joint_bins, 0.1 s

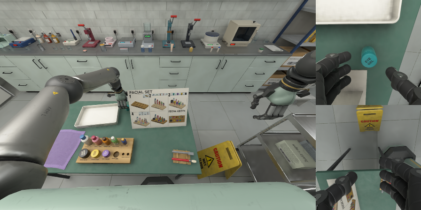R joints -7 123 4 115 -71 28 -57, 410 -469 355, 1 0 -100, -100 -1 -1, 36, tips 0 -28 145, 23 26 146, 0 26 146, -23 26 146. L joints 86 17 -123 42 -58 23 -57, 702 251 89, 6 -6 -100, 100 1 6, 57, tips 0 38 145, 23 -36 147, 0 -37 146, -23 -36 147. Torso joints 842. Base. Camera 133 -3 744, 64 -1 -77, -2 -100 0

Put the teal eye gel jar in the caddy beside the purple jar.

128 128 128 128 128 128 128 73 128 128 128 128 128 128 128 128 128 128 128 128 126 126 126 123 129 130 127 117 128 128 128 128 128 128 128 128 128 128 128 128 128 128 128 128
